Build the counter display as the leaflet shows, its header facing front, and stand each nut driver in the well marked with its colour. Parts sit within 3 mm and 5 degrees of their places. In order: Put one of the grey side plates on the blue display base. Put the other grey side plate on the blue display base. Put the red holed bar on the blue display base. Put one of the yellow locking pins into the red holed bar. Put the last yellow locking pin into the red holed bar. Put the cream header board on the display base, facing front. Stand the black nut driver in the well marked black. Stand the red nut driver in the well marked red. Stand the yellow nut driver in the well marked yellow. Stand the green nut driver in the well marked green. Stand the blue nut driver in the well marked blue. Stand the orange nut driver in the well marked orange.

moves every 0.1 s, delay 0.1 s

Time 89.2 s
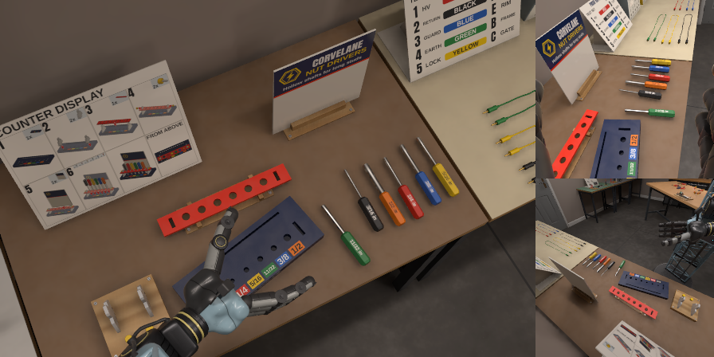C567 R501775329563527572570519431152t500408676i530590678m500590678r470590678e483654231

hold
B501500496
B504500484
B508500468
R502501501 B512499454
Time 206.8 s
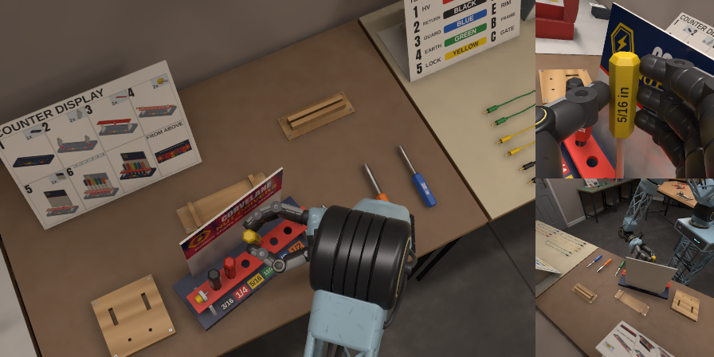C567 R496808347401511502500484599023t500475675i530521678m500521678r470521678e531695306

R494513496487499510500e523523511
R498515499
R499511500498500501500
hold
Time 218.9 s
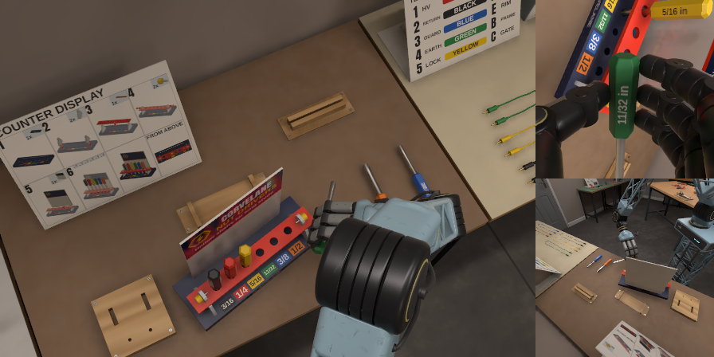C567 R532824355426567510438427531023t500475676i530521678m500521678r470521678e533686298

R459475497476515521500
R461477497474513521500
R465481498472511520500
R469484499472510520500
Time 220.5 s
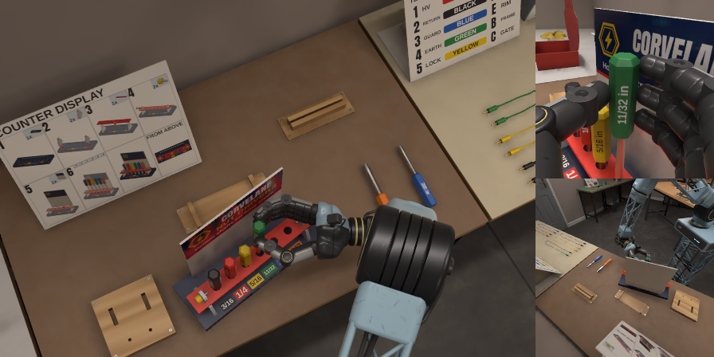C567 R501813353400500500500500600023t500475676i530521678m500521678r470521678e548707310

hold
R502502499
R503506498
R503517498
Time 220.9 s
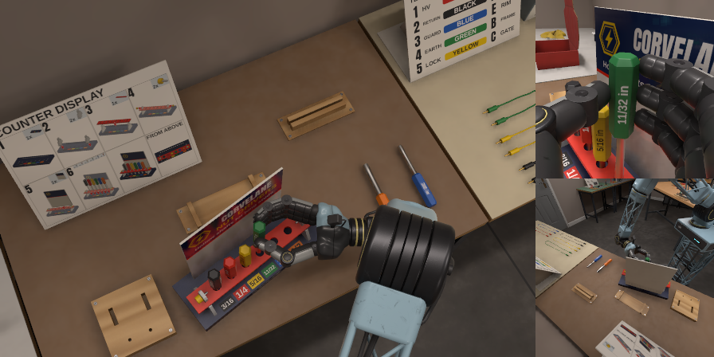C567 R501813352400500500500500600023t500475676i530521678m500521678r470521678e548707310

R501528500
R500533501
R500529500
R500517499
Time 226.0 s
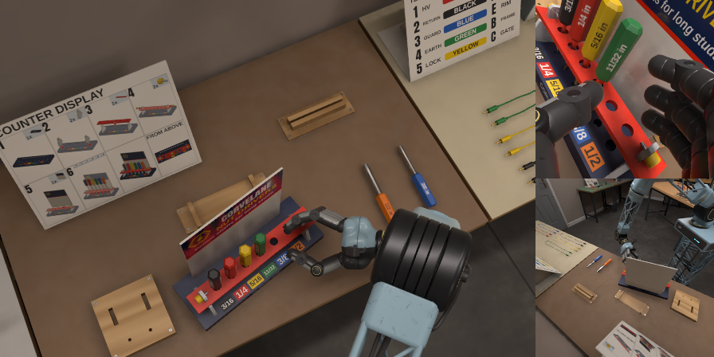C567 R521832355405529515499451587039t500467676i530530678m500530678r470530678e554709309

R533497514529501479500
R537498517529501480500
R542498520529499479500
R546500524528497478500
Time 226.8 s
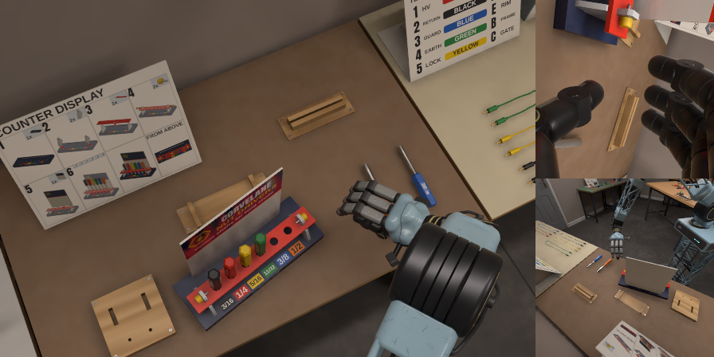C567 R556832374428555543452417527039t500467676i530530678m500530678r470530678e558698300

R555506531512487476500
R555508530508485475500
R553510529504483473500
R550512528500481472500
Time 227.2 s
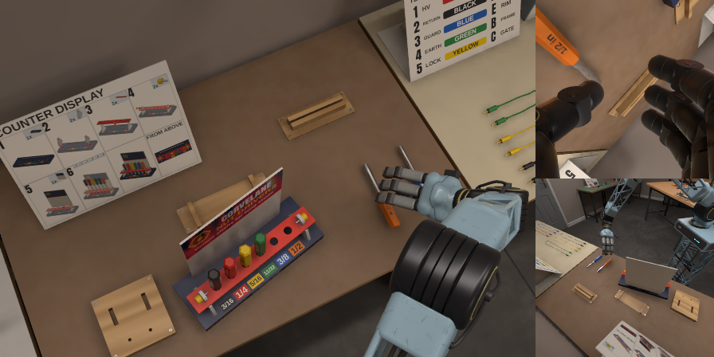C567 R579835386441571539424435502039t500467676i530530678m500530678r470530678e560703303

R545513525496481471500
R539514522493481471500
R531515518491481471500
R524516514490481472500
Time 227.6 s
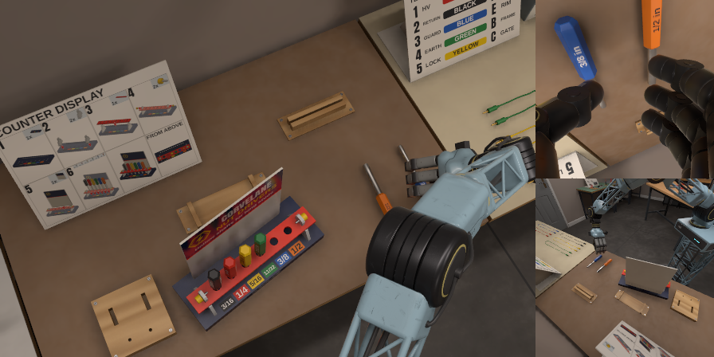C567 R598841396464591521407468479039t500467676i530530678m500530678r470530678e554714312

R516515510489483474500
R509514506490485477500
R503514503493490483500
R500514501495494489500
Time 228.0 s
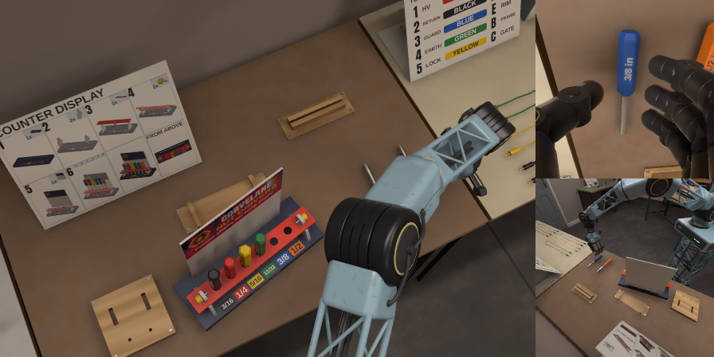C567 R605847399494600503409495459039t500467676i530530678m500530678r470530678e541724320

R500510500
hold
hold
hold
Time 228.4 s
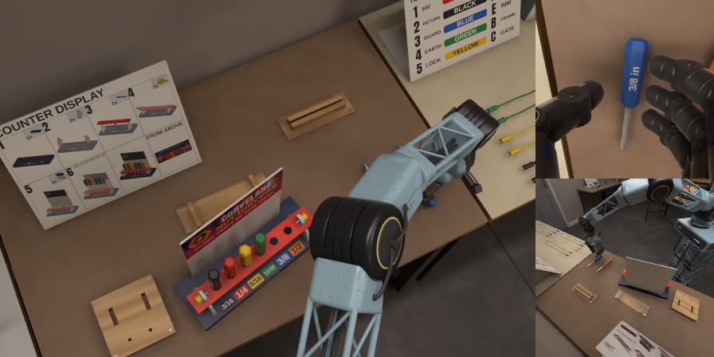C567 R605850399500600500410500456039t500467676i530530678m500530678r470530678e536728323

hold
R495512497500502500500
R491524494500505500500e496507503
R492531495e498511504
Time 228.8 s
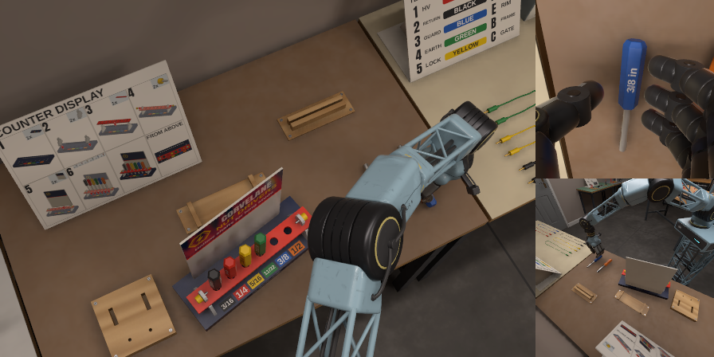C567 R604853398500600500409500458039t500467676i530530678m500530678r470530678e535728323

R497527498e502513504
R501520499
R501513499
R500505500
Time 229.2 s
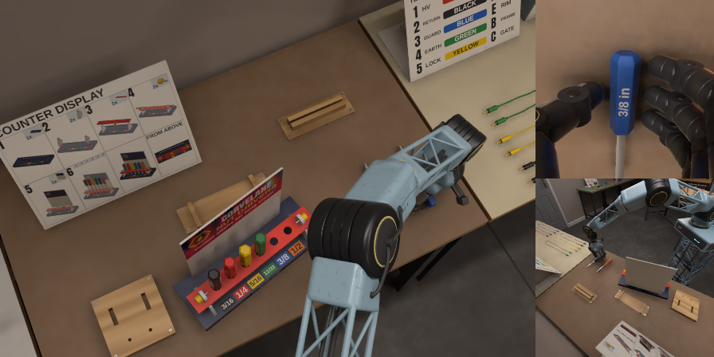C567 R602863398500600500408500460039t500467676i530530678m500530678r470530678e535733325

hold
hold
R500502500t500502500i500498500m500498500r500499500
Rt500505500i500495500m500495500r500495500
hold
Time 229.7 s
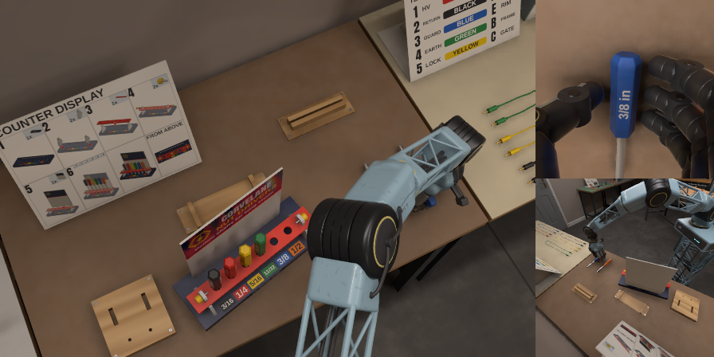C567 R602864397500600500408500460038t500468676i530529678m500529678r470529678e535734325

Rt500505500i500495500m500495500r500495500
Rt500505500i500495500m500495500r500495500
Rt500505500i500495500m500495500r500495500
Rt500505500i500495500m500495500r500495500
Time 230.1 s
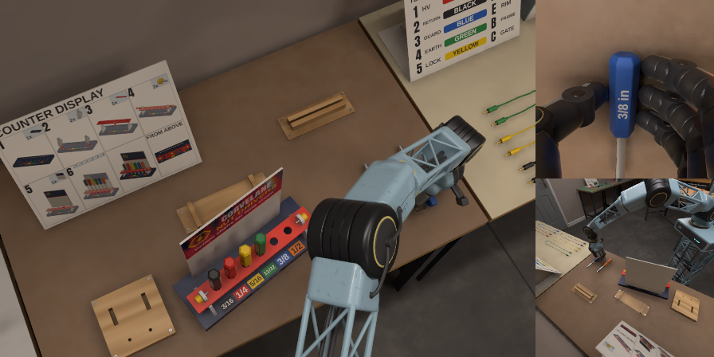C567 R603864398501600500408501460028t500472676i530523678m500523678r470523678e535734325

Rt500501500i500495500m500499500r500499500
Rt500505498i500498499m500498499r500498499
Rt500514495i500495498m500494498r500494498
Rt500523491i500491496m500490496r500490496
Rt500524491i500489496m500488496r500488496
R499500499
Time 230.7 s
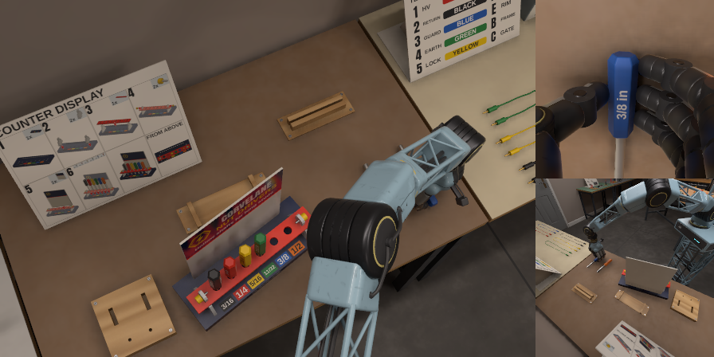C567 R603864398501600500408501460024t500474675i530520678m500521678r470521678e535734325

R499492499
R499483500500501501500
R500474500501505505500
R499471498501510510500
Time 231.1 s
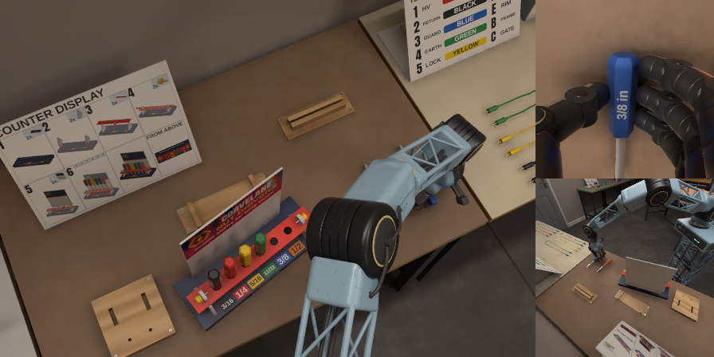C567 R602861397500600500408500460023t500474675i530520678m500520678r470521678e534732324

R494469495502516517500
R485468491503521522500
R475466487502524526500e528469479
R467465484501525527500
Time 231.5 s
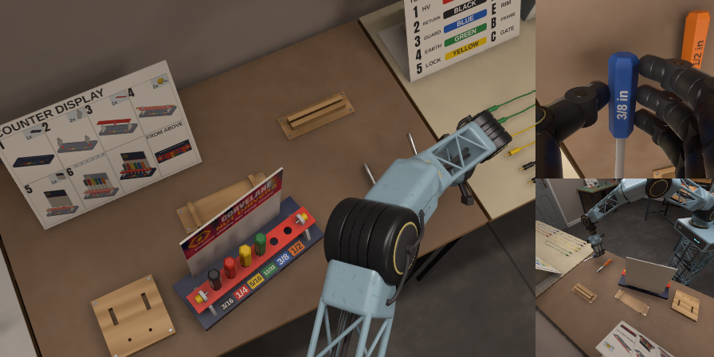C567 R599849396480598505404482480023t500474675i530520678m500520678r470521678e542724320

R459465481498525527500
R453466479495523526500
R449467479493521525500
R449469478491519524500
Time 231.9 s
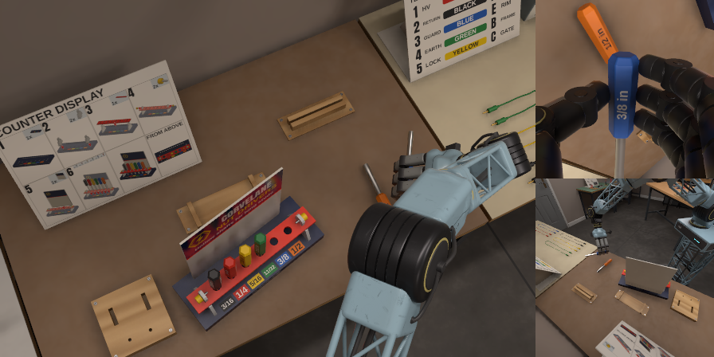C567 R582835388451586515415449513023t500474675i530520678m500520678r470521678e547710312

R447471478489518523500
R447472478487516522500
R445473478485514522500
R445474478482513522500
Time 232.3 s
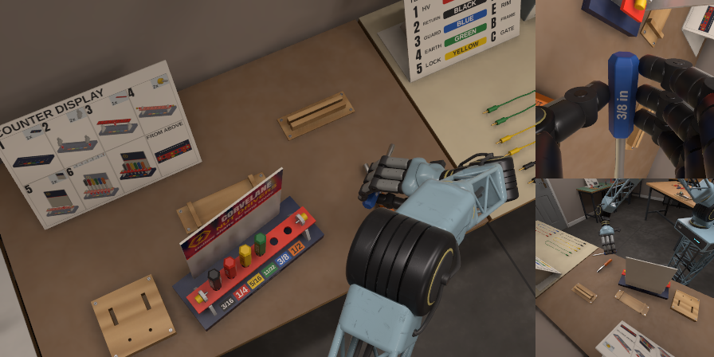C567 R561823379432570520441431542023t500474675i530520678m500520678r470521678e544698305

R445476478480512522500
R445477478478510522500
R445480479475508523500
R447482480473507524500
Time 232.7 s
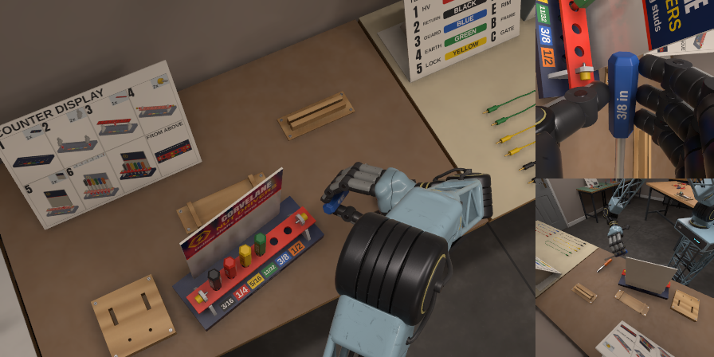C567 R538812370417553517472433569023t500474675i530520678m500520678r470521678e540692301

R452487482472505524500
R458492484472503523500
R465498487471501523500
R472504490472499522500e512530519
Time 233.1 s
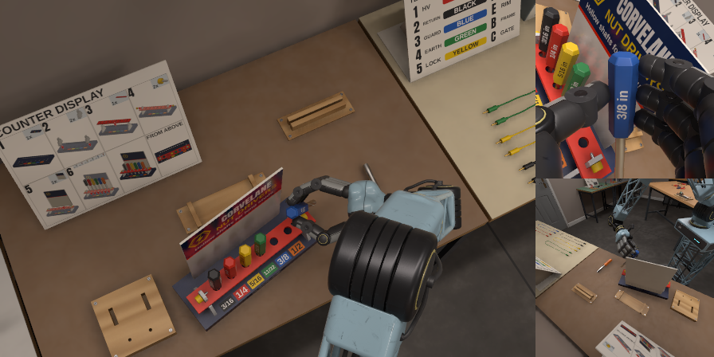C567 R518806362405530509496460592023t500474675i530520678m500520678r470521678e538693303

R482509494475498521500e526534516
R490513497480498517500e537533511
R496517498487498511500e536528506
R499517499494499505500e523521505
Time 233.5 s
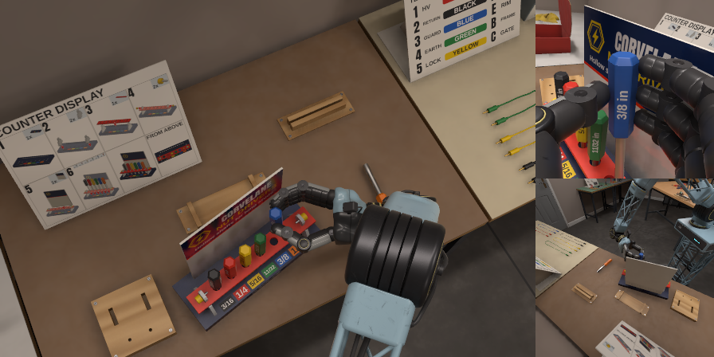C567 R510809359400505501501495600023t500474675i530520678m500520678r470521678e546706309

R500512499
hold
hold
hold
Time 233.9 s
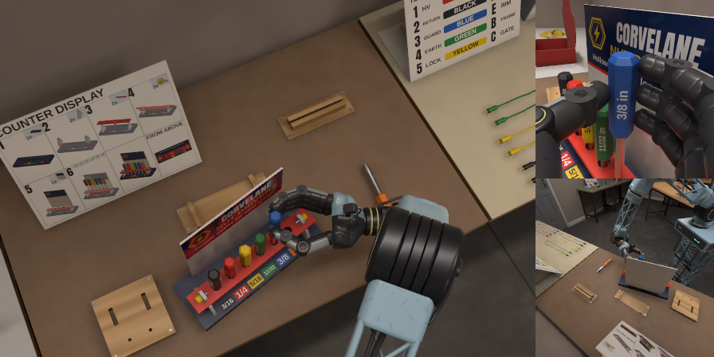C567 R509814359400500500500500600023t500474675i530520678m500520678r470521678e552711311

R501501502
R502504503499500500500
R502516502
R501527500
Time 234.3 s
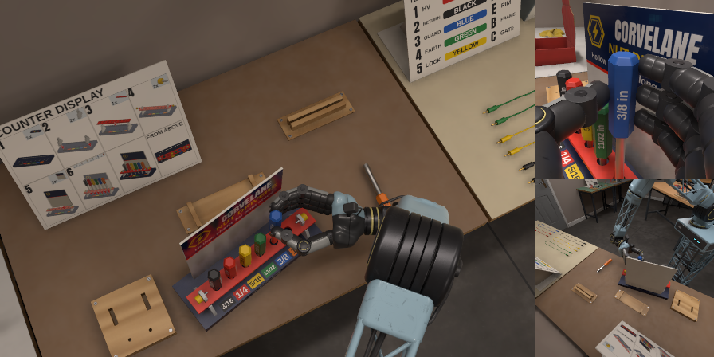C567 R510815359400500500500501600023t500474675i530520678m500520678r470521678e552712311

R500532500
R500529500
R500518500
hold
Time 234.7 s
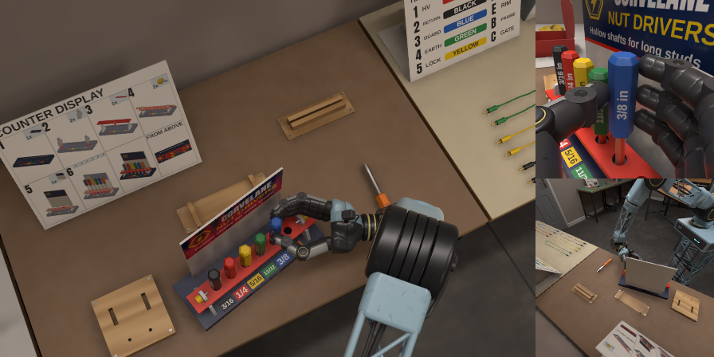C567 R510827359400500500500501600023t500474675i530520678m500520678r470521678e554721315

hold
hold
R500500499
R500502499
R500505499
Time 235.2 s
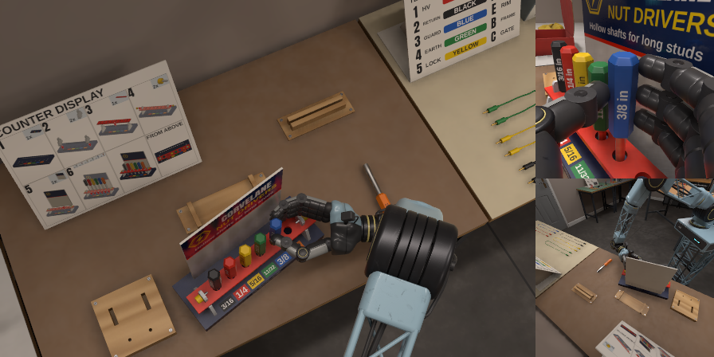C567 R510828359400500500500501600023t500474675i530520678m500520678r470521678e554723316

R500508500
hold
R500502500
hold
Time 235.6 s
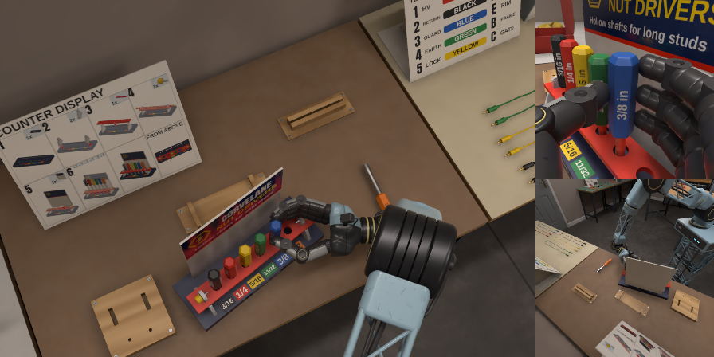C567 R510830359400500500500501600023t500474675i530520678m500520678r470521678e554725317

hold
R500506500t500516494i500491497m500491497r500491497
R500510500t500512496i500493498m500493498r500493498
R500509500t500510497i500495498m500495498r500495498
Rt500508498i500496499m500496499r500496499
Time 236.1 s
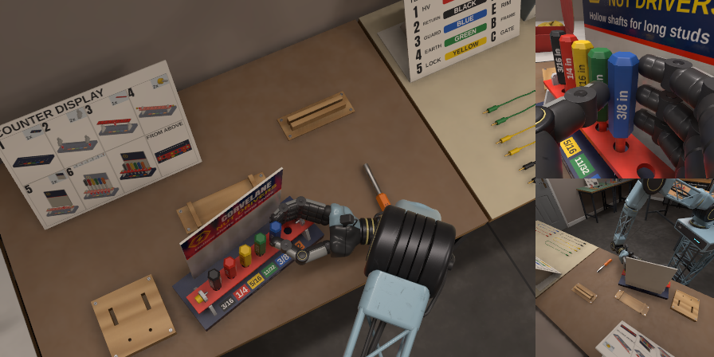C567 R510832359400500500500501600023t500474675i530520678m500520678r470521678e554727317

Rt500507498i500497499
Rt500506499m500497499r500497499
Rt500504499i500498499m500498499
Rt500502500i500499500m500499500r500499500
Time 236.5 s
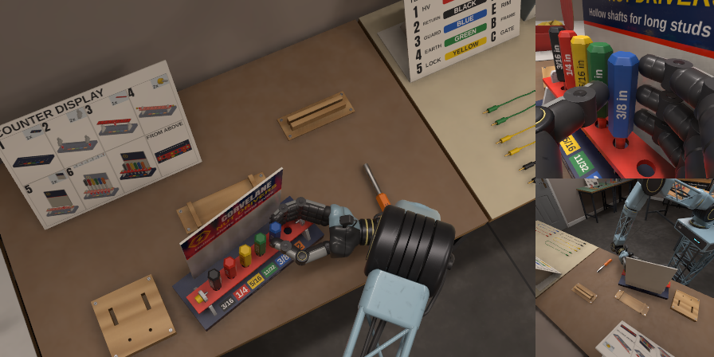C567 R510833359400500500500501600025t500473676i530521678m500521678r470521678e555727318

Rt500500499i500501500m500501500r500501500
hold
Rt500499500i500501500m500501500r500501500
Rt500499500i500501500m500501500r500501500
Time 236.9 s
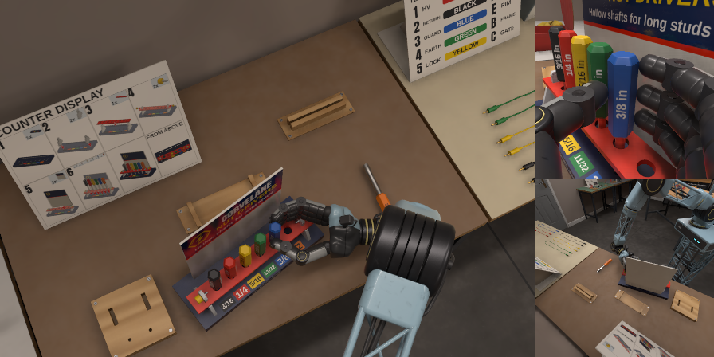C567 R510833359400500500500501600027t500472676i530522678m500522678r470522678e555727318

Rt500497500i500503500m500503500r500503500
Rt500494500i500508500m500507500r500507500
Rt500496500m500507500
Rt500498500
Rt500501500r500502500
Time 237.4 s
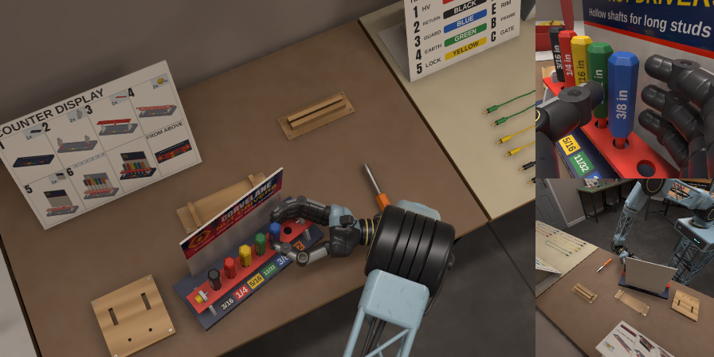C567 R510833359400500500500501600037t500467676i530528678m500528678r470528678e555727318

Rt500501500
hold
hold
R509500500
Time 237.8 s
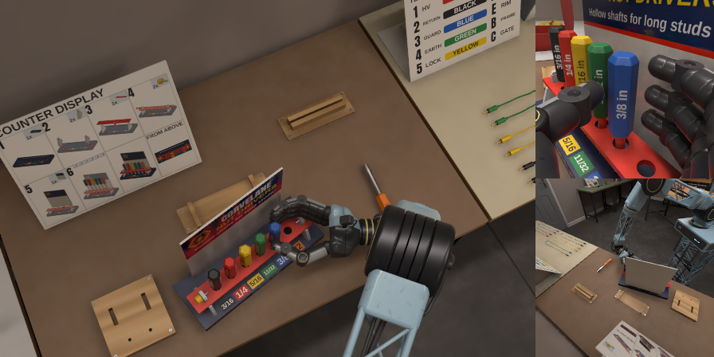C567 R510833359400500500500501600039t500468676i530530678m500530678r470530678e555727318

R519499500501501500500
R527495502505503499500
R528490506511505498500
R527484512520508495500
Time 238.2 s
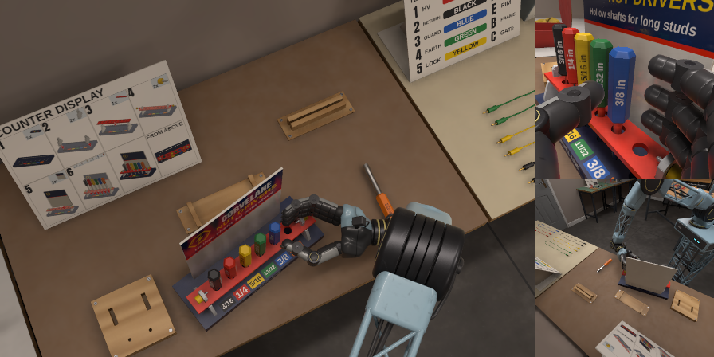C567 R518832360400501503503496600039t500468676i530530678m500530678r470530678e558727316

R526481516528511491500
R525483516531511487500
R524489516531509483500
R524497516529506480500
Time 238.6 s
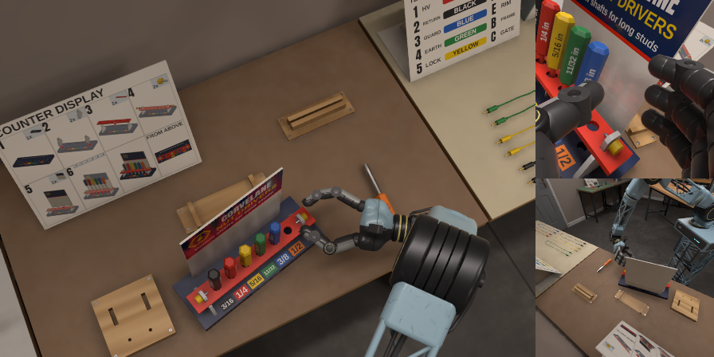C567 R528825367402510518512458590039t500468676i530530678m500530678r470530678e563718310

R524502514528503477500
R524508513526500475500
R525512513524498473500
R526517512522495471500
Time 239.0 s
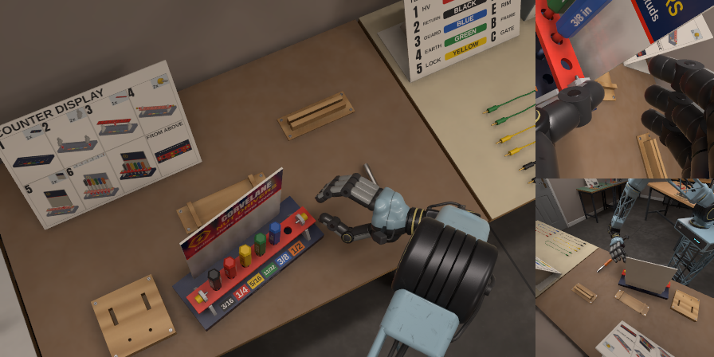C567 R538828373410531529495424565039t500468676i530530678m500530678r470530678e561709306

R527518511520492470500
R527520510518489470500
R528520510515486469500
R528520509513484469500
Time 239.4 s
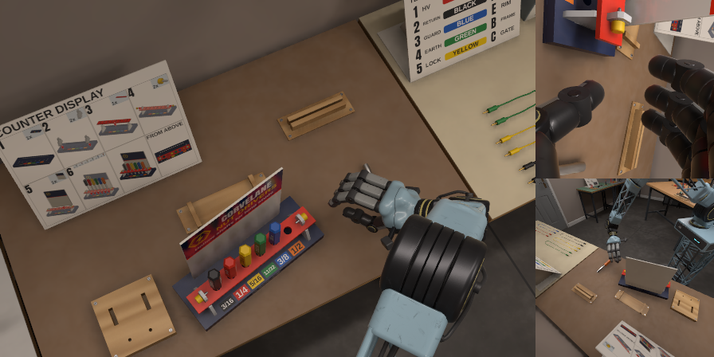C567 R550836378424557531456419538039t500468676i530530678m500530678r470530678e557704305

R528518509511483469500
R528517508509481470500
R529515509507479470500
R528512508504478471500
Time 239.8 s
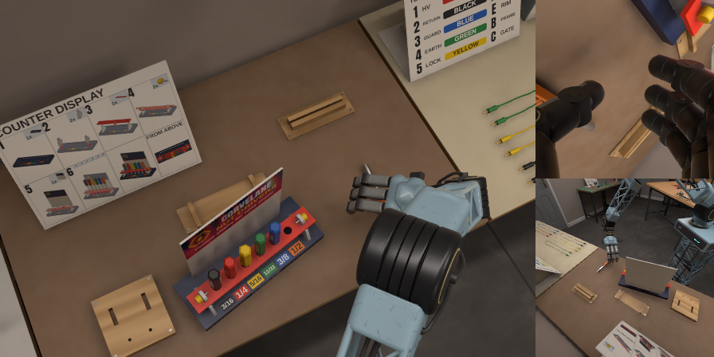C567 R563844381445580525419442509039t500468676i530530678m500530678r470530678e548703307

R527510508501477471500
R525506508499476472500
R523504507497475473500
R520502505494477475500
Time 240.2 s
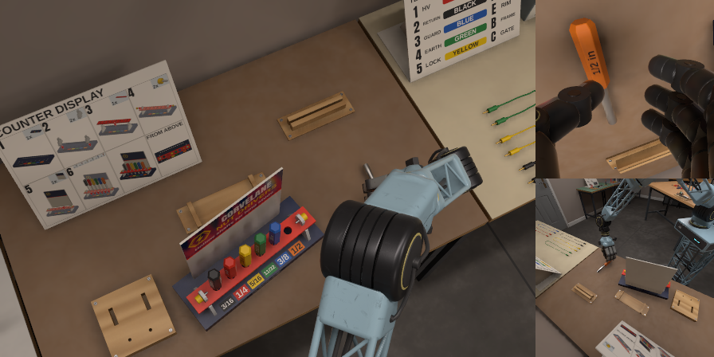C567 R575848385473595513406476477039t500468676i530530678m500530678r470530678e537704311

R517501503492481478500e463511511
R511504501493487484500
R507508499495492490500
R503507499497497494500
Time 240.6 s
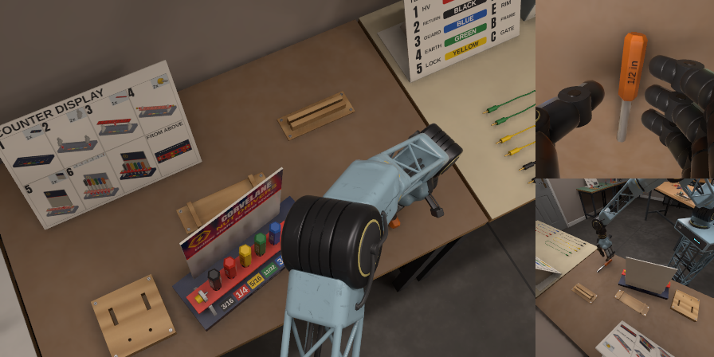C567 R581849385497600501411498455039t500468676i530530678m500530678r470530678e524708315

hold
R499500499500500499500
hold
hold
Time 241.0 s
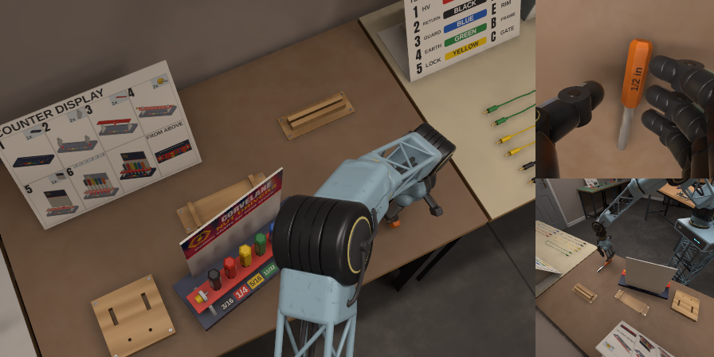C567 R582850385500600500411500454039t500468676i530530678m500530678r470530678e521710316

hold
R500500500
R497506498500503500500
R491518494500508501500
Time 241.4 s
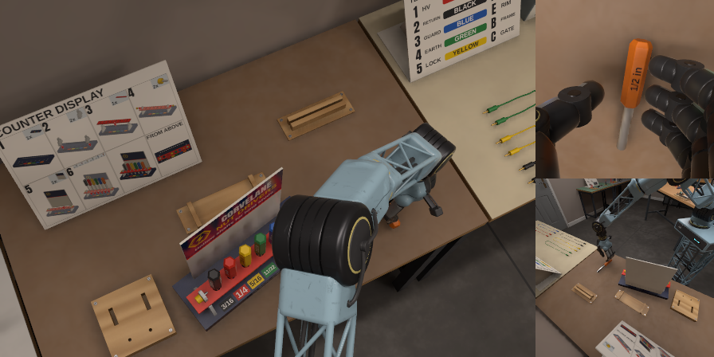C567 R582850385500600500411500454039t500468676i530530678m500530678r470530678e521710316

R489527493500509501500
R494529496
R498525499500502500500
R500518500
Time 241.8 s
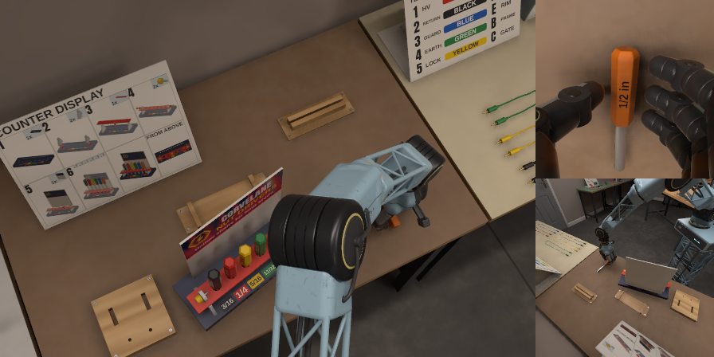C567 R579861383500600500407500462039t500468676i530530678m500530678r470530678e520714318

R500510500
hold
hold
Rt500503500i500496500m500496500r500496500
Rt500505500i500495500m500495500r500495500
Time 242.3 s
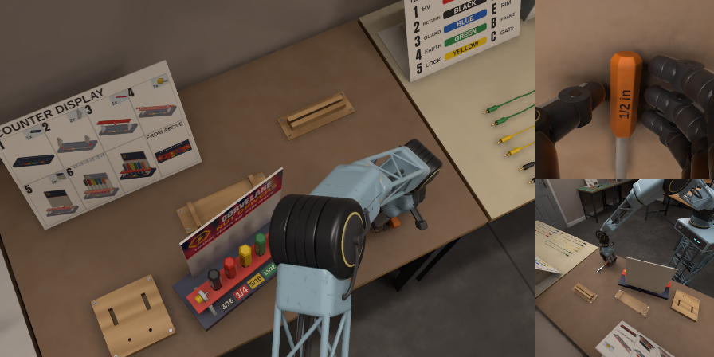C567 R579864383500600500407500463038t500468676i530530678m500530678r470530678e520717320

Rm500495500r500495500
Rt500505500i500495500m500495500r500495500
Rt500505500i500495500m500495500r500495500
Rt500505500i500495500m500495500r500495500
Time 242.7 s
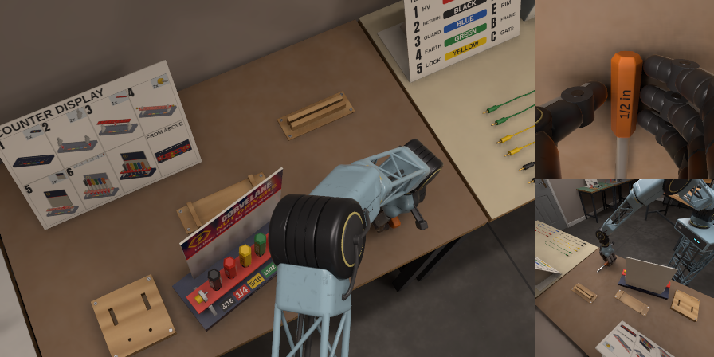C567 R579864384500600500407500463031t500471676i530525678m500525678r470525678e520717320

Rt500505500i500495500m500495500r500495500
Rt500501500i500495500m500499500r500499500
Rt500505498i500498499m500498499r500497499
Rt500514495i500495498m500494498r500493498
Rt500523491i500491496m500490496r500489496
